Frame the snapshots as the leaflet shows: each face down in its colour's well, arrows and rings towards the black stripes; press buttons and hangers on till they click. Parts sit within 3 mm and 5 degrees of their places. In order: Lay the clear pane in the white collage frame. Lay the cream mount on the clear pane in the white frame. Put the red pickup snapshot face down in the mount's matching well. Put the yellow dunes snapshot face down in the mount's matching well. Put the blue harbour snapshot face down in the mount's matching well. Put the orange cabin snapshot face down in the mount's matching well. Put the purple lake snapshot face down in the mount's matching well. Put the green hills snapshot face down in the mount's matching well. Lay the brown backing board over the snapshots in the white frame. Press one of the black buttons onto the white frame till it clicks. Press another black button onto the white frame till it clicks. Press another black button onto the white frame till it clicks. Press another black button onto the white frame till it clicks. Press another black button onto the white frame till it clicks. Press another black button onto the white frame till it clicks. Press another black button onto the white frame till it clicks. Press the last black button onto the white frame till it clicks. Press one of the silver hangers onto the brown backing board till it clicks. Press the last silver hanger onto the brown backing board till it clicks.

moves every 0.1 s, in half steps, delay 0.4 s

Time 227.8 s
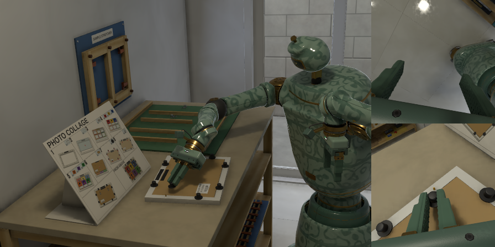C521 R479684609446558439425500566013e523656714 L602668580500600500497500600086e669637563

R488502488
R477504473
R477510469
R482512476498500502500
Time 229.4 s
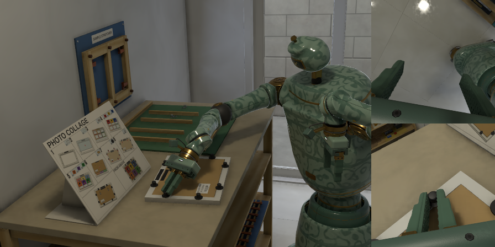C521 R474689603446557438425500566013e527660706 L602668580500600500497500600086e669637563

R500526502
R500532502
R500538502
hold
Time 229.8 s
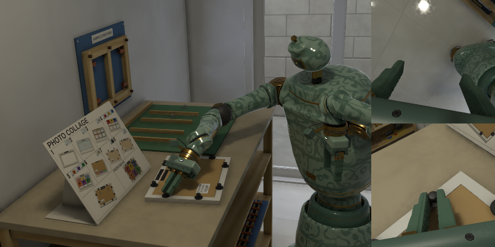C521 R474689603445556438425500566013e527660706 L602668580500600500497500600086e669637563

hold
hold
R500524502
R502514502
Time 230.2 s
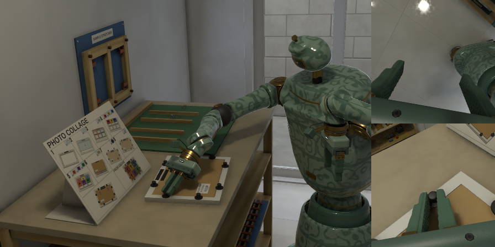C521 R474690603444554437425500566013e527661707 L603668580500600500497500600086e669637563

R500506502
R500500502
R500498502
hold
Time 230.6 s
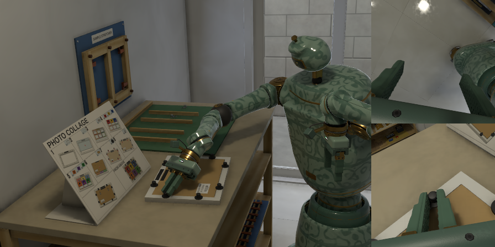C521 R474690603445555437425500566013e527661707 L603668580500600500497500600086e669637562

hold
R502496502
R502494500
hold
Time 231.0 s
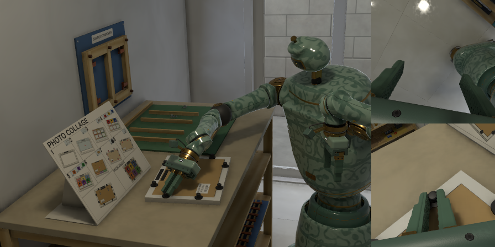C521 R474690603446557438425500566013e527660706 L602668580500600500497500600086e669637562

hold
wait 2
R500496500500500500510
R500496502500500500503
R502500502
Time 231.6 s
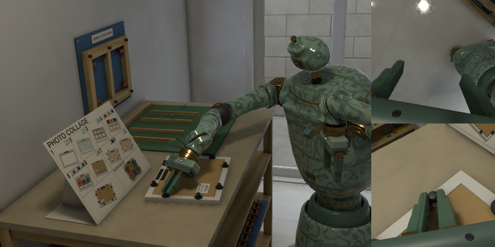C521 R474689604446558439425500566013e527660706 L602668580500600500497500600086e669637563

hold
R502492500
R502472500
R498454520500506500500
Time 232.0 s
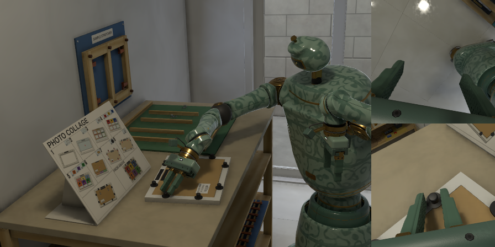C521 R474689603446557439425500566016e527659706 L602668580500600500497500600086e669637563

R497442557502518498500e473454546
R495446593503528496500e464434571
R493464621503538494500e468428583
R495482635503542494500e477428587
